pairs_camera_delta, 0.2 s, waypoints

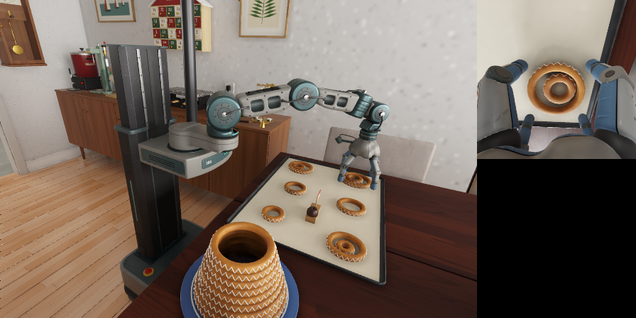R 478 66 975, -4 91 41, 94 -11 32, 141, tips 0 -80 158, 81 0 158, 0 80 158, -82 0 158. Base. Camera 478, 4 -91 -41

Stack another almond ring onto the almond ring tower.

position x=-1 y=+9 z=+4 rotation rx=-0.3 ry=+0.0 rz=+0.0 grip=-35 thumb thumb_x=+0 thumb_y=+19 thumb_z=+0 index index_x=-18 index_y=+0 index_z=+0 middle middle_x=+0 middle_y=-19 middle_z=+0 ring ring_x=+17 ring_y=+0 ring_z=+0 | base forward=+0 left=+0 turn_left=+0.0
